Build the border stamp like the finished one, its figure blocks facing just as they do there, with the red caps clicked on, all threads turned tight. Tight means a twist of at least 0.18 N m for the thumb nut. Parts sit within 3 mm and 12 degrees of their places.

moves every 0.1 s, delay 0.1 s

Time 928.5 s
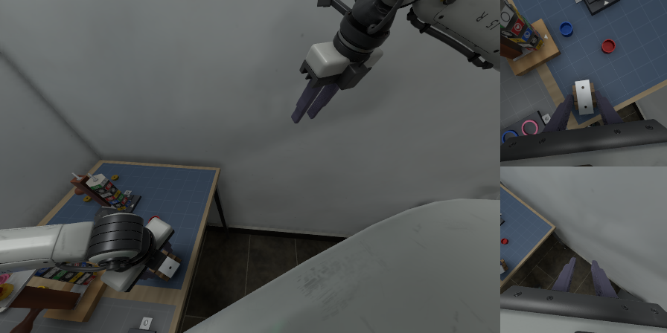C548 R534559343484593534590500543039e612524301 L437632275481598509542500591055e386536243 E475548

L502506499
L501506500
L500507500
L500507500
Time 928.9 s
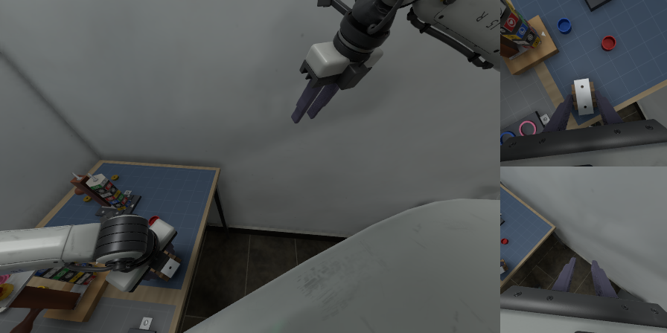C548 R534559343484593534590500543039e612524301 L438635274481598508542500591055e386537244 E475548

L500505500
hold
hold
L499500500500500500460
L499500500500500500460
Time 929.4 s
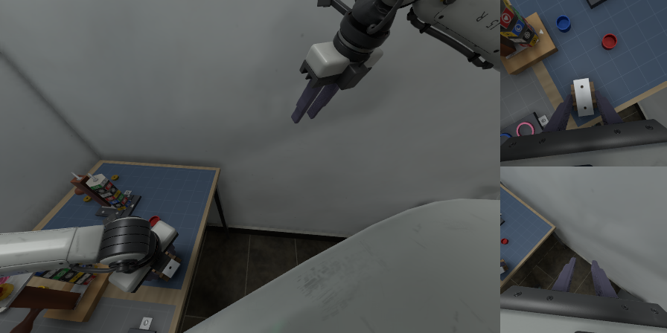C548 R534559343484593534590500543039e612524301 L438636274481598508542500591055e387539244 E475548

L500500500500500500460
L500500500500500500460
L500500500500500500490
L500500500500500500490
L499498500500500500490
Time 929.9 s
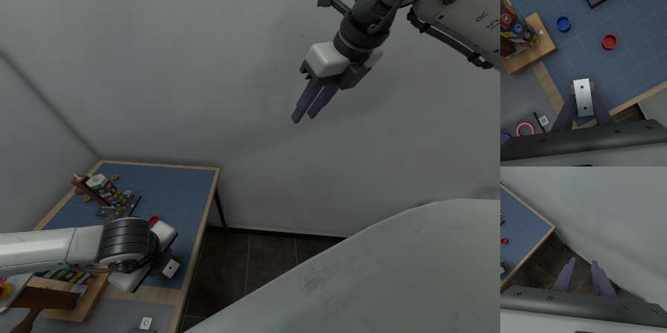C548 R534559343484593534590500543039e612524301 L437636274481598508542500591037e387539244 E475548

L496489504
L491478509500499500500
L481467517500497500500e492475488
L472460525500495500500
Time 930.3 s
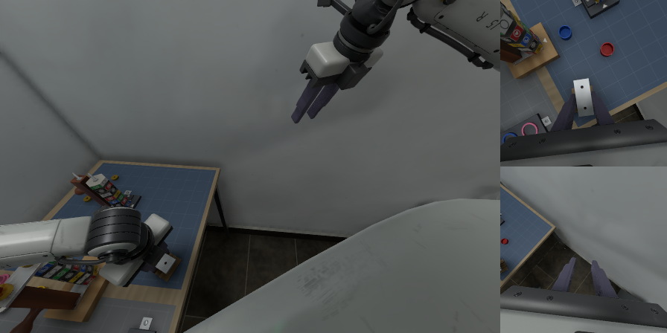C548 R534559343484593534590500543039e612524301 L434630277481598508541500591037e385536242 E475548

L468458529500493500500
L466459530500492500500
L464460532500491501500
L463460533500491501500
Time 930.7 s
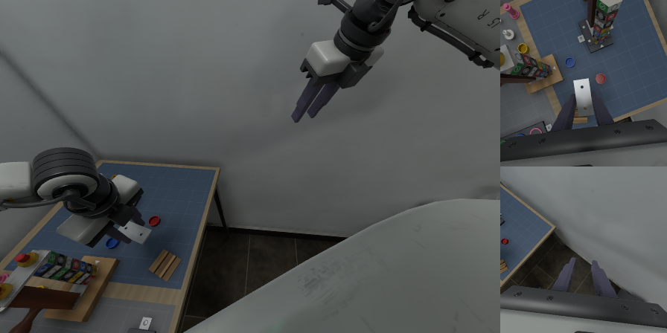C548 R534559343484593534590500543039e612524301 L420611290481598506531500595037e382525235 E475548

L463461533500491501500
L463463533501491501500e507484505
L462465534501491501500e509487509
L461467535501492501500e511492513
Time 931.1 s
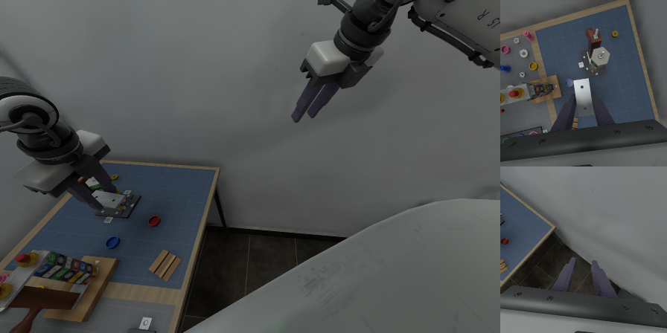C548 R534559343484593534590500543039e612524301 L403594305480598503517500599037e383518235 E475548

L459475536500494501500e514497518
L460485536501495501500e516501522
L471503526
L484516514
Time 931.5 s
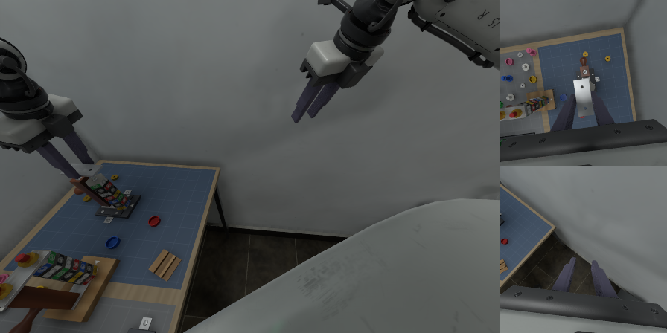C548 R534559343484593534590500543039e612524301 L386584320480598501508500600037e389517243 E475548

L493515505
hold
hold
hold
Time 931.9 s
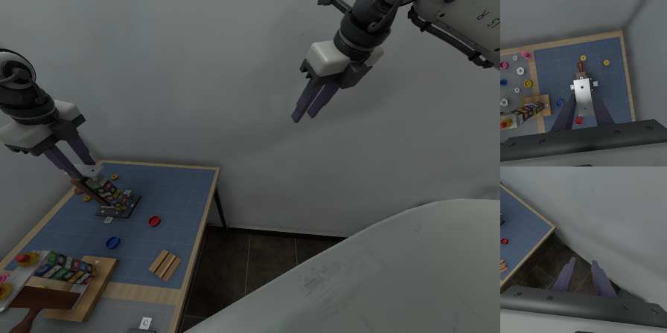C548 R534559343484593534590500543039e612524301 L383589322479598502508500600037e390520246 E475548

L494500501
L488501501
L487502501499500499500
L488501501
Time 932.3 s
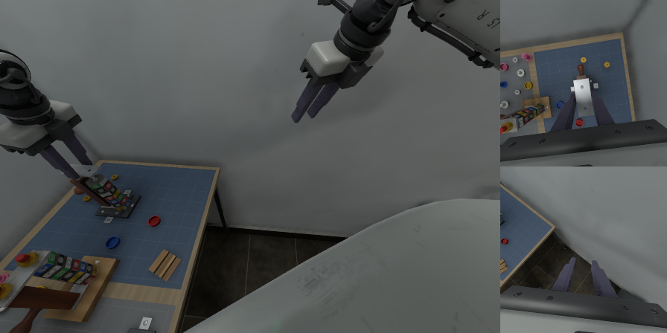C548 R534559343484593534590500543039e612524301 L380589322479598502508500600037e390520246 E475548

L493501501
L497502500
hold
L500500500
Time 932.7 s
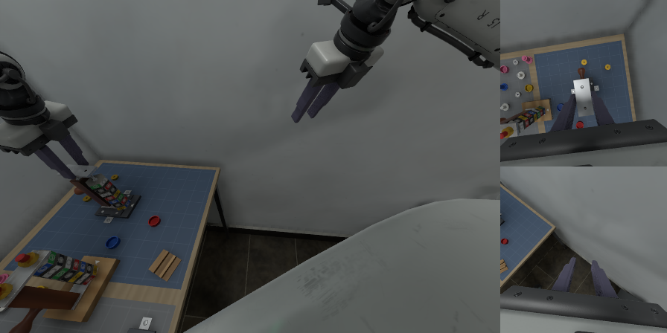C548 R534559343484593534590500543039e612524301 L377590322480598501508501600037e391521247 E475548

L500502500
L500505500
L500508500
L500510500
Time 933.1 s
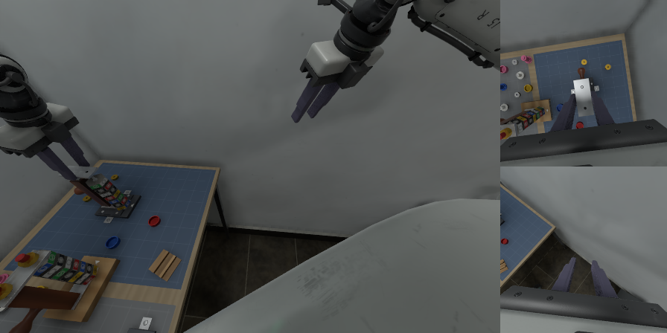C548 R534559343484593534590500543039e612524301 L377592322480598501508501600037e390522247 E475548

L500511500
L500511500
L500510500
L500508500
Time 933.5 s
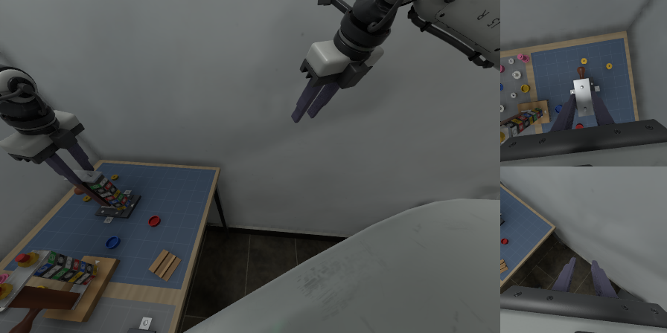C548 R534559343484593534590500543039e612524301 L377597322480598501508501600037e390524247 E475548

L500504500
hold
hold
L500501500500500500512
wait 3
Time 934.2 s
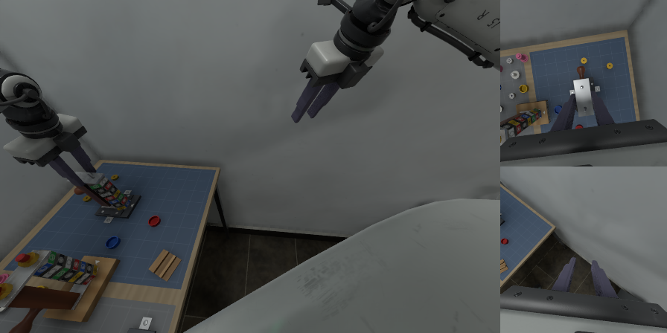C548 R534559343484593534590500543039e612524301 L377598322480598501508501600037e390525247 E475548

hold
hold
R500507500 L500491499500502500500
R500521500 L500475499500506501500
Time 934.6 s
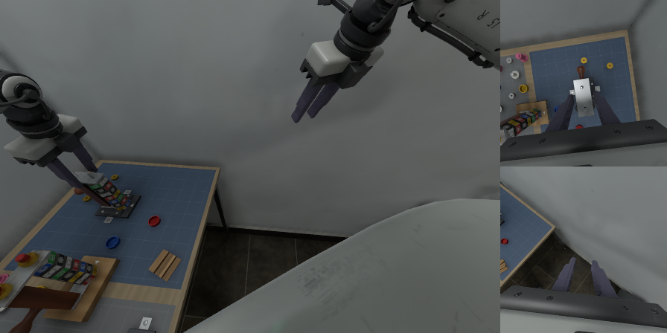C548 R534559343484593534590500543039e612524301 L377598322480598501508501600049e390525247 E475548

R501530500 L503465490501512502500
R501530499 L507465474501520503500
R500525499 L508466462501526504500
R499513499 L510467456502531505500
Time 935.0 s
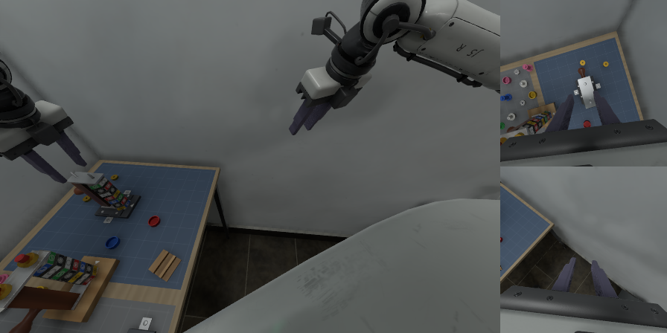C548 R534570343484593534590500543039e614528299 L379585317477597506527500596049e385518238 E475548

L511468453503534505500
L511468451503536504500
L511469450503535503500e487503434
R500500500 L512470450503530502500
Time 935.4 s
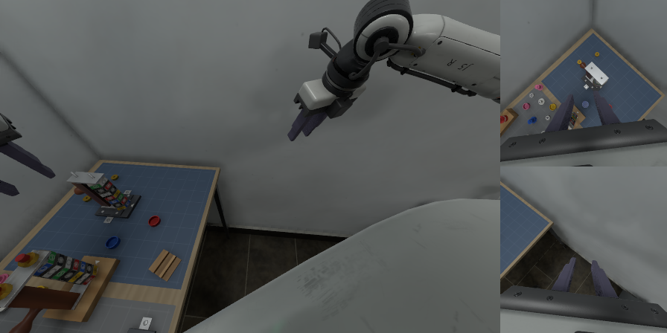C548 R534574343484593534590500543039e614529299 L383571297477594523570500571049e374515210 E475548

L512474454502523502500
L509483463500512501500
L506492475
L503497489499501499500
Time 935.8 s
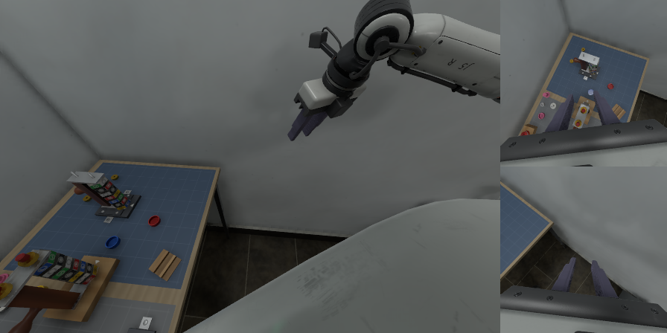C548 R534573343484593534590500543039e614529299 L388560277483592535590500543049e372519188 E475548

L501500497
hold
hold
B500500501
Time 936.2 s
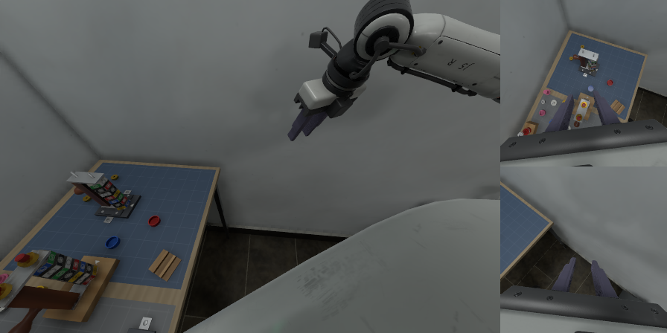C548 R534573343484593534590500543039e614529299 L389559274484593534591500542049e373520185 E475548

B500500504
B500500511
B500500518
B500500524
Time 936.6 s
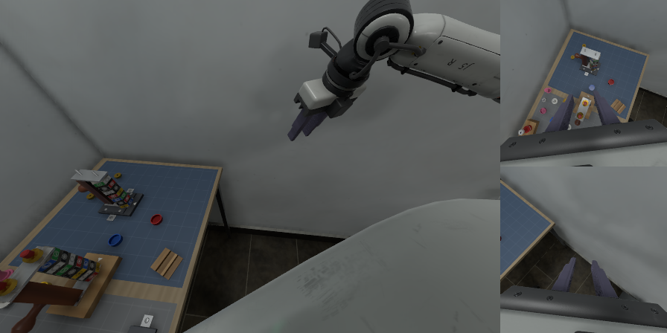C548 R534573343484593534590500543039e615529298 L389559274484593534591500543049e372520186 E475548

B500500530
R499500500 L499500499 B500500537
B500500543
B500500549
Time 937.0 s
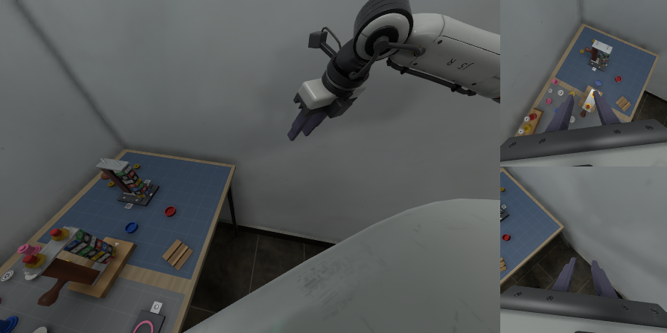C548 R533573343484593534590500543039e616529297 L389559274484593534590500543049e372520187 E475548

B500500554
B500500559
L500500500500499500500 B500500563
R499500500 B500500567
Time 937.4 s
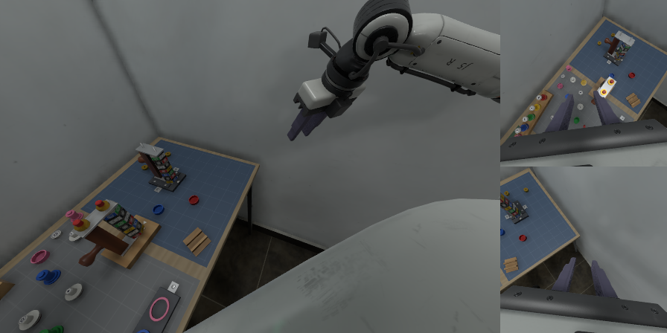C548 R533573343484593534590500543039e616529297 L389559274484593534590500543049e372520188 E475548

L500500499 B500500571
B500500574
B500500577
R500500500500499500500 B500500579
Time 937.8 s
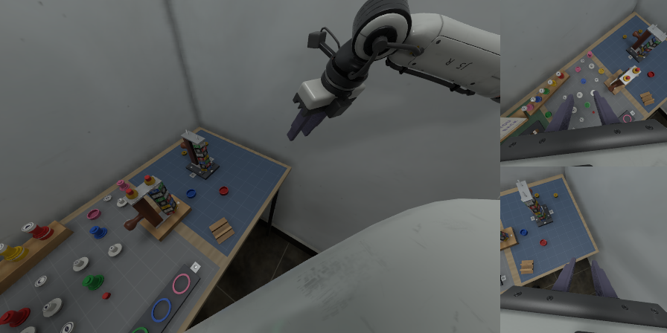C548 R533573343484593534590500543039e617528296 L389559274484593534590500543049e372520189 E475548

B500500581
B500500582
B500500583
B500500582
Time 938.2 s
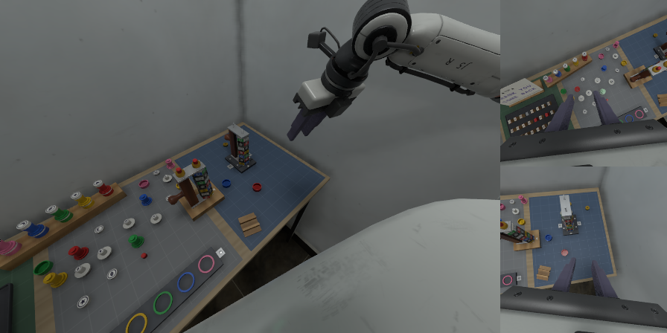C548 R533573343484593533590500544039e617529296 L389559274484593534590500543049e372520189 E475548

B500500582
B500500581
B500500579
B500500577
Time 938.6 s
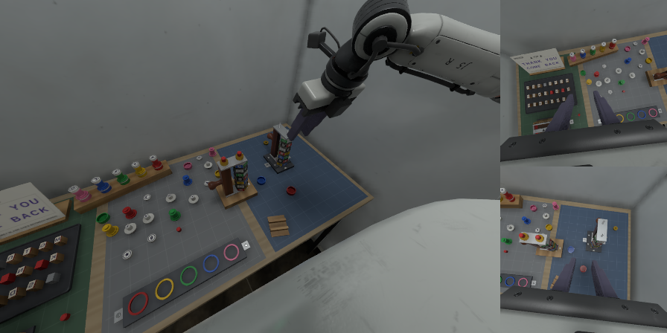C548 R533573343484593533590500543039e617528296 L389559274484593534590500543049e372520189 E475548

B500500574
B500500571
B500500568
B500500564
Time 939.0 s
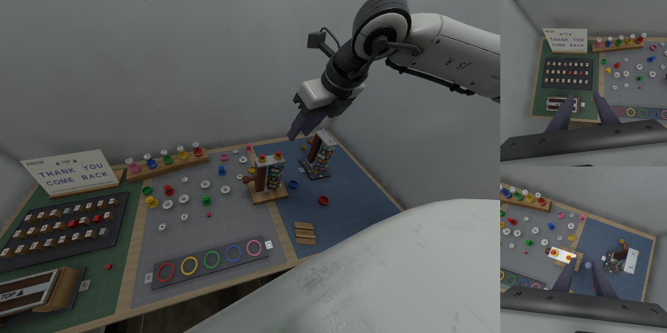C548 R533573343484593533590500543039e616528297 L389559274484593534590500543049e372520188 E475548

B500500559
B500500553
R501500500 L500500501 B500500548
B500500543
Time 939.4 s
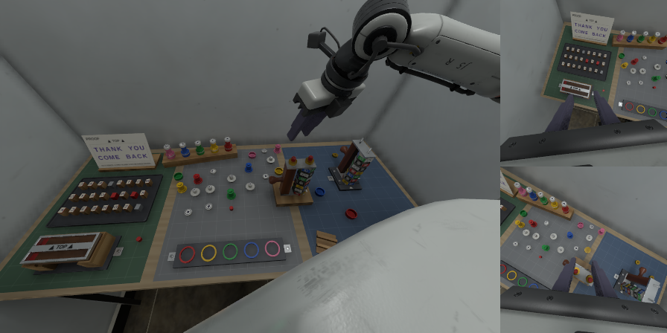C548 R533573343484593534590500543039e616528298 L389559274484593534590500543049e372520187 E475548

B500500537
B500500531
B500500525
R501500500 B500500518
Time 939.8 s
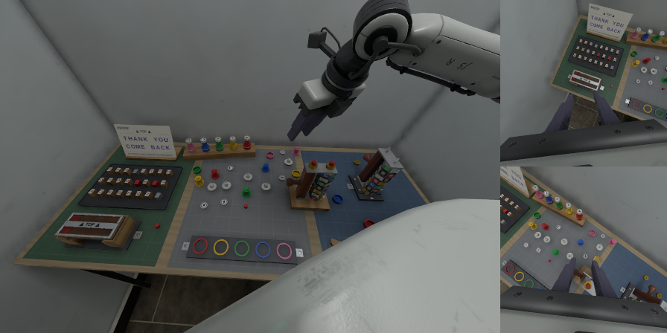C548 R533573343484593534590500543039e615529298 L389559274484593534590500543049e372520186 E475548

R501500500500501500500 L501500501 B500500511
hold
hold
hold
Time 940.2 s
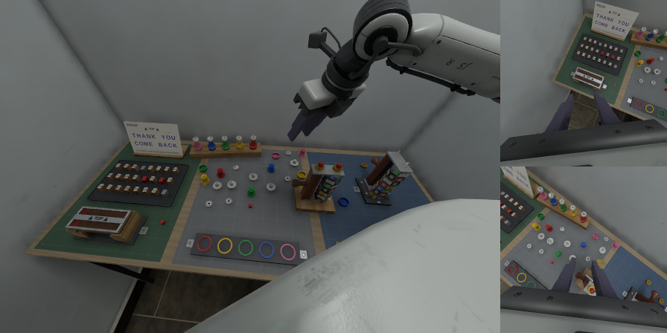C548 R534573343484593534590500543039e614529300 L389559274484593534590500543049e373520185 E475548

hold
L500500500500501500500
hold
hold
R512507504
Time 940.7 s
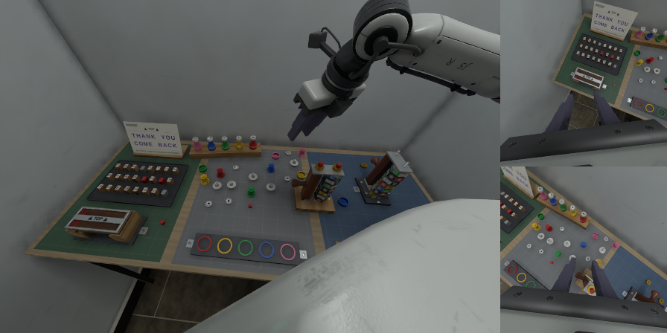C548 R534573343484593534590500543039e614529299 L389559274484593534591500542049e373520185 E475548

R526513508
R540517513
R551518517
R557516518
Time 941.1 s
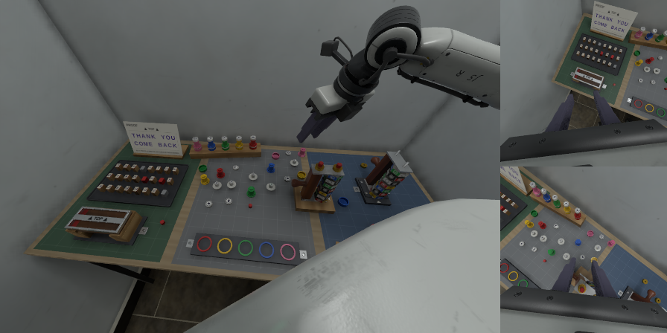C548 R544578346484593534590500543039e621533292 L389559274484593534591500542049e373520185 E475548

R560512519500501500500
R560509520499505499500
R560509520497510498500
R560509520494516497500
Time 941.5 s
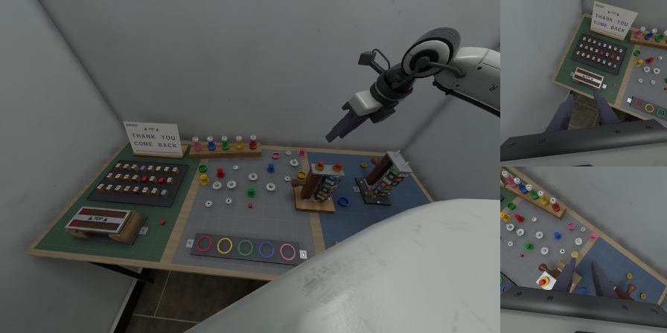C548 R570584355485593533592500540039e629537277 L389559274484593534591500542049e372520185 E475548

R560510520493521497500
R559514519492525498500
R557519519491527499500
R553527518490527499500
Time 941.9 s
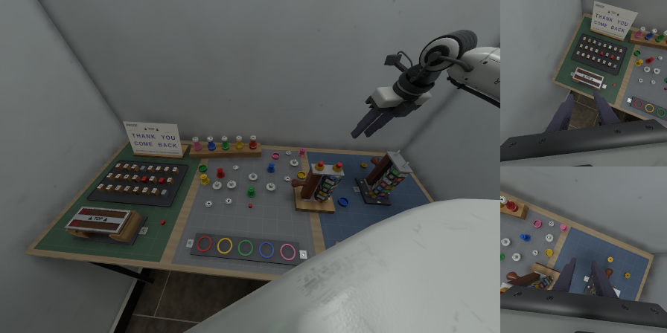C548 R597589363496597525599501511039e628536278 L389559274484593534591500542049e373520185 E475548

R548535516490528500500
R540544514491527501500
R531553511492525502500e480502531 Le500501500
R521558508493522502500
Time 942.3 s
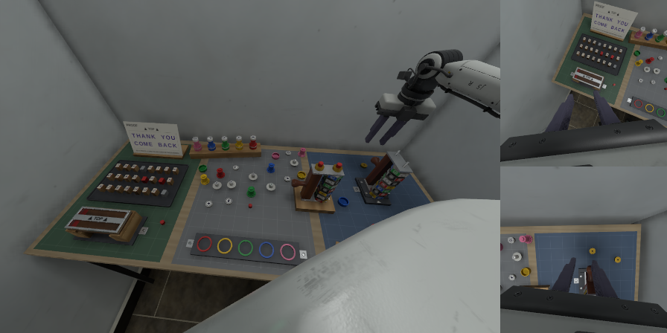C548 R619604370502600510595501470039e623536289 L389559274484593534591500542049e373520185 E475548

R513557507495519501500
R506550503497512501500
R502538502499506501500
R500520501
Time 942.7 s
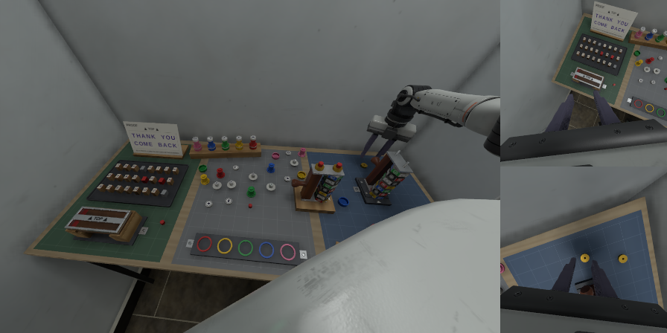C548 R626629373500600500584500445039e613541301 L389559274484593534591500543049e373520185 E475548

R499506501
hold
hold
R501502499500494499500
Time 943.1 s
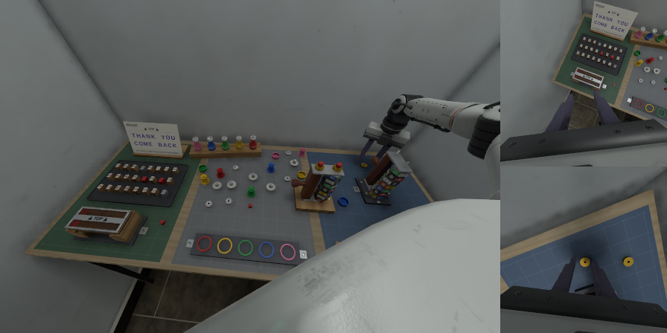C548 R626634373500600500583500444039e611543303 L389559274484593534591500543049e373520185 E475548

R502505498500489499500
R502507498500492500500
R501508499
R499509500
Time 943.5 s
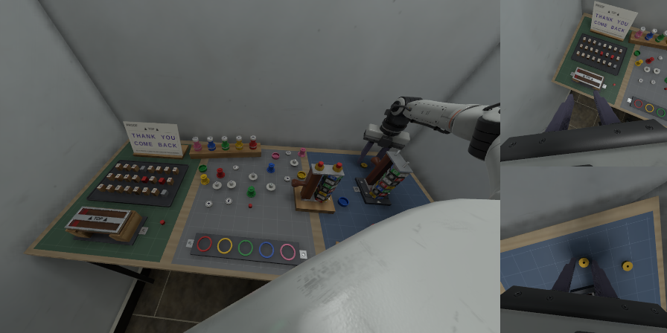C548 R626636372500600500588500453039e611544303 L389559274484593534591500543049e373520185 E475548

R499509500
R500506501
hold
hold
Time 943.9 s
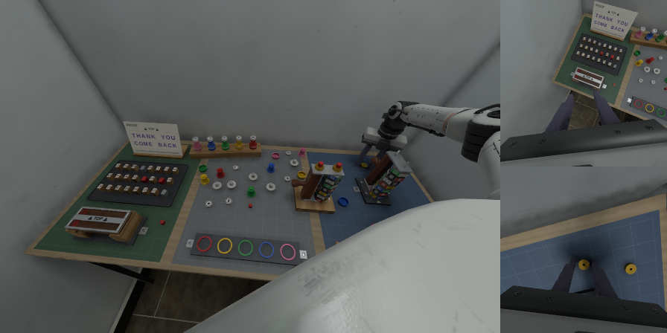C548 R626639372500600500588500453039e609546304 L389559274484593534591500543049e372520185 E475548

hold
R500500499500500500461
hold
hold
hold
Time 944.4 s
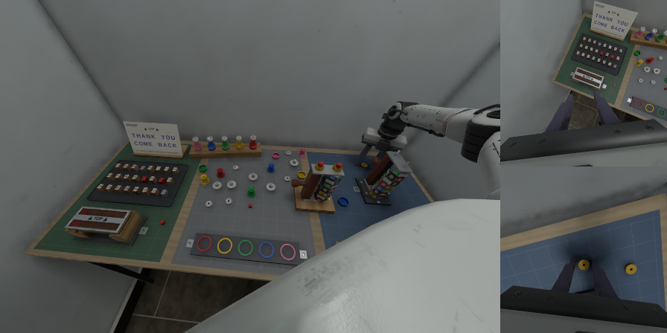C548 R626639372500600500588500453039e610546304 L389559274484593534591500543049e372520185 E475548

hold
hold
R497494501500498500500
R490483501500495500500
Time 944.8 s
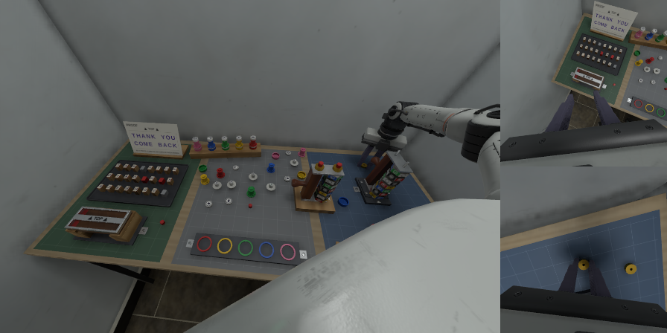C548 R626639372500600500588500453024e610546304 L389559274484593534591500543049e372520185 E475548

R481475501500486500500
R472472501500473500500
R468473501500464500500
R470476500499462500500
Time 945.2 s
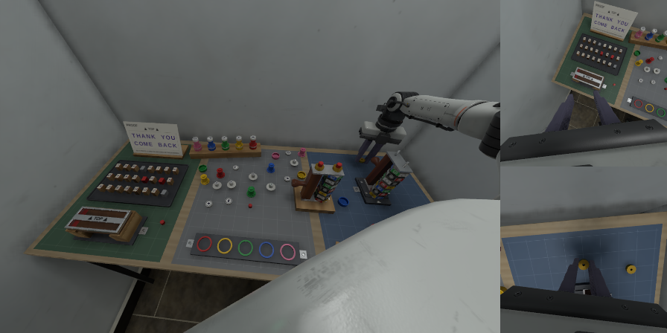C548 R618630373500600501597500475024e613541301 L389559274484593534591500543049e372520186 E475548

R473479500499462501500
R475481501499462501500
R476482501500462500500
R476483501500462500500e499493503
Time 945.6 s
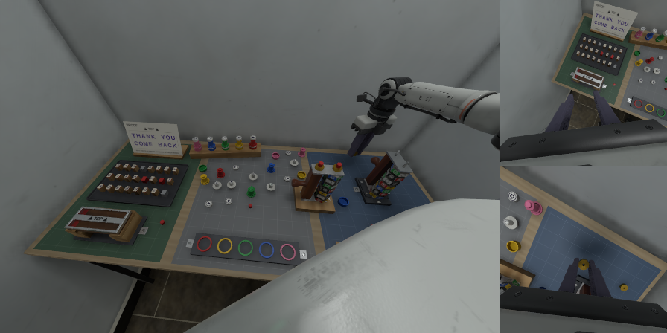C548 R606620373500600500594500533024e615538300 L389559274484593534591500543049e372520185 E475548

R477483501499462501500
R478484500499462501500
R479485500500462500500
R479485501500462500500
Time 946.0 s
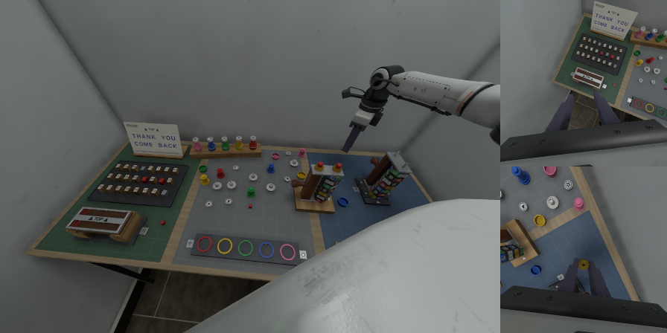C548 R596613373500600500560500580024e614536301 L389559274484593534591500543049e372521185 E475548

R478484501500462500500
R478485501499462500500
R479485501499462500500
R479485501500462500500
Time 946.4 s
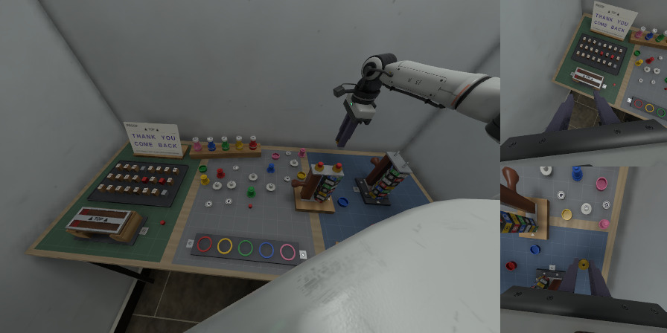C548 R586606374500600500505500600024e612535303 L389559274484593534591500543049e372521185 E475548

R479484500500462500500e493492505
R479484500499462500500
R477484501499462501500
R477485501500462501500
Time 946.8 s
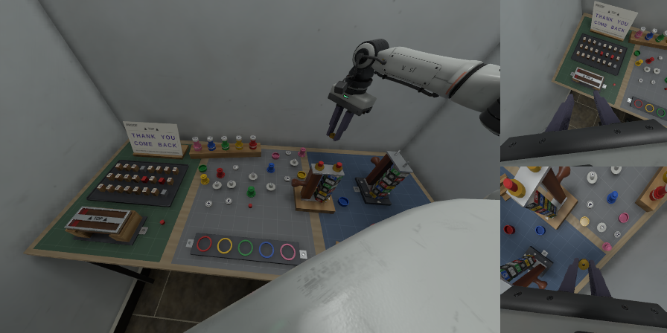C548 R577598374500600500449500586024e608532306 L389559274484593534590500543049e373520186 E475548

R476483501500462500500
R475482501500462500500
R473481501500462500500
R471480501500462500500
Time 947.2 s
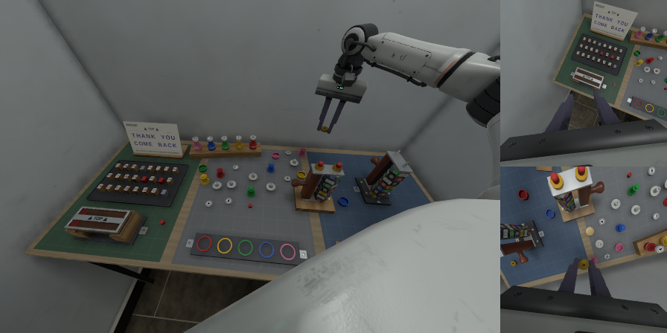C548 R566591374500600500410500543024e604530309 L389559274484593534591500543049e373520186 E475548

R467478501500463500500
R461475501500466500500e475486514
R461477501500475500500
R468483501500489500500
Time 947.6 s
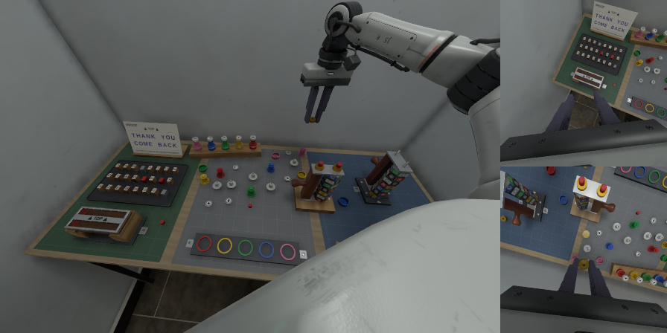C548 R551581374500600500401500488024e595526315 L389559274484593534591500543049e372520185 E475548

R479490501
R492496501
R499499500
R500500500500500500500
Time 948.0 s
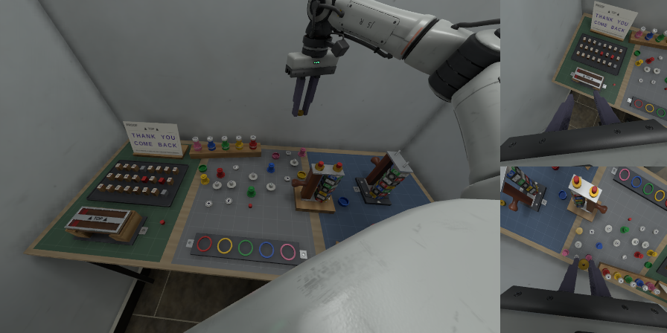C548 R541576375500600500402500479024e588523318 L389559274484593534591500543049e373520186 E475548

hold
B500500497
B500500487
B500500472
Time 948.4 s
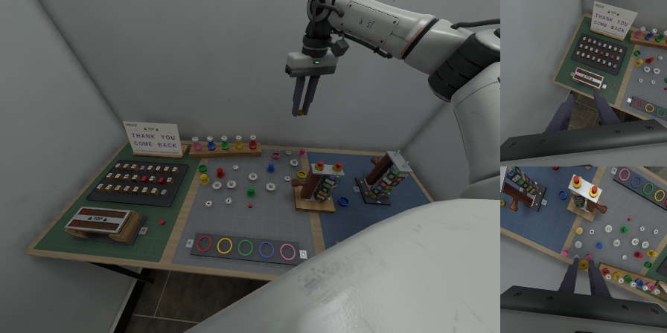C548 R541576375500600500402500478024e588523318 L389559274484593534591500543049e373520185 E475548

R502500500 L501500501 B500500458
B500500447
R502500500 L501500501 B500500439
B500500432
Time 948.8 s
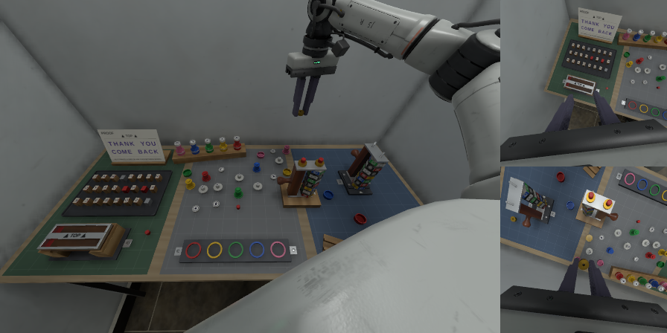C548 R542576375500600500402500479024e588523317 L389559274484593534591500542049e373520186 E475548

B500500429
B500500429
R500500499 B500500432
B500500438
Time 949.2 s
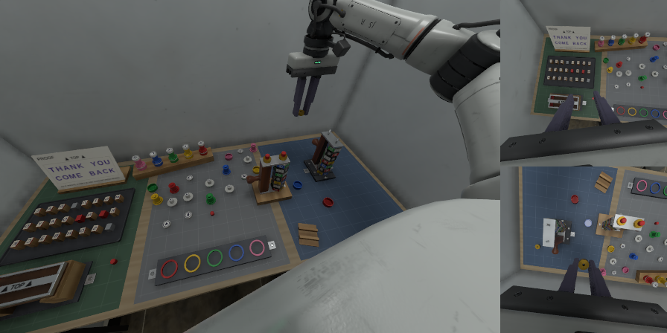C548 R542576375500600500402500479024e588523317 L389559275484593534590500543049e372520186 E475548

B500500448
B500500459
R499500500 B500500471
L499500499 B500500485
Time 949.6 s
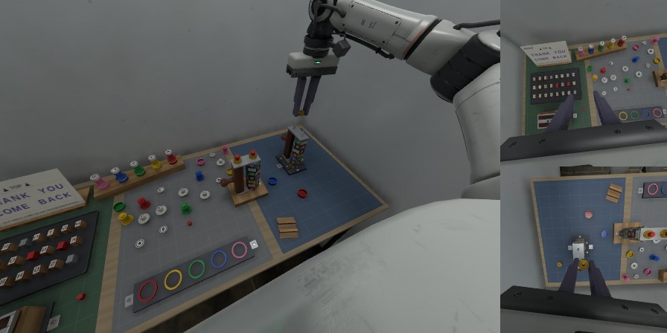C548 R542576375500600500402500479024e589523317 L389559275484593534590500543049e372520186 E475548

R498500500
R498499500 L499500499
hold
hold
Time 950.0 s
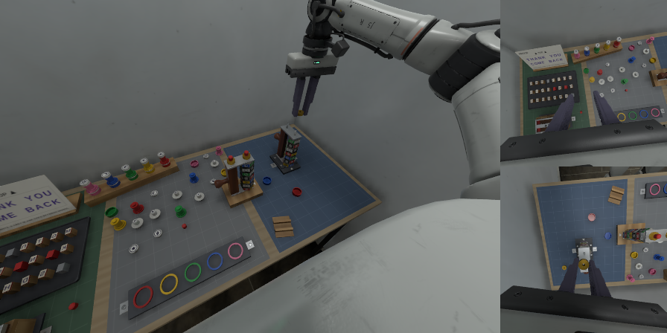C548 R541576375500600500402500478024e588523318 L389559274484593534591500543049e373520186 E475548

R500502500
R499510501
R499519502500499500500
R499522502
